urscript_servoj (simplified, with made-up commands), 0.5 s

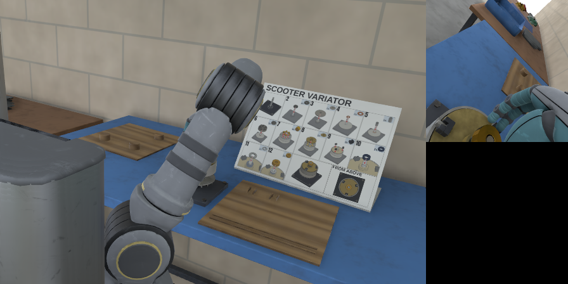R joints 51 28 70 90 8 64 -71, 468 123 131, 1 0 -100, 15 99 0, 36, tips 13 15 105, 20 64 106, 5 64 105. Torso joints 444. Base. Camera -340 -296 456, 86 40 -32, 45 -89 9
servoj([0.8893, 0.4896, 1.2233, 1.5758, 0.1470, 1.1233, -1.2429])
rq_move(141)
set_thumb([0.013, 0.015, 0.105])
set_index([0.020, 0.064, 0.106])
set_middle([0.005, 0.064, 0.105])
set_torso([0.444])
set_base([0.000, 0.000, 0.0000])

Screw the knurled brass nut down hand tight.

servoj([0.3987, 0.9127, 1.1587, 0.9604, -0.1873, 1.8624, -1.8129])
rq_move(143)
set_thumb([0.012, 0.015, 0.105])
set_middle([0.006, 0.063, 0.105])
